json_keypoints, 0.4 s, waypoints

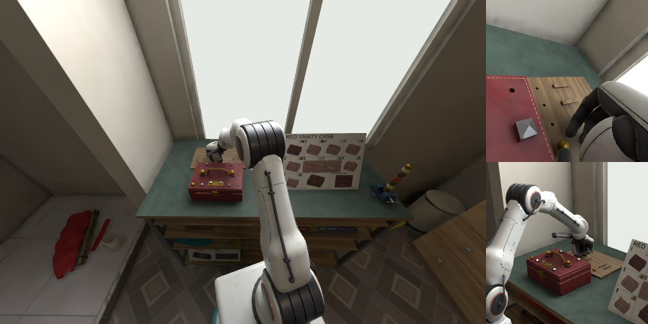R 778 74 17, 2 1 -100, 93 38 2, 9, tips 24 45 155, 25 88 156, 9 62 105, -14 57 94, -30 56 84. Base. Camera 22 132 709, 70 -22 -68, -30 -95 0
{"arm": {"points": [776.0, 73.3, 136.6, 765.1, 68.8, 16.3, 791.8, 79.7, 16.9], "thumb": [24.3, 45.0, 154.8], "index": [25.1, 88.1, 156.3], "middle": [9.1, 62.0, 105.2], "ring": [-14.1, 57.4, 93.6], "little": [-30.1, 55.6, 84.4]}, "base": [0.0, 0.0, 0.000]}

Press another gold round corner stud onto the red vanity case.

{"arm": {"points": [775.4, 73.3, 134.7, 766.7, 69.7, 14.5, 789.2, 78.9, 15.1], "thumb": [24.4, 50.0, 154.8], "index": [25.1, 83.1, 156.3], "middle": [9.0, 62.2, 105.5], "little": [-30.4, 55.7, 84.6]}}
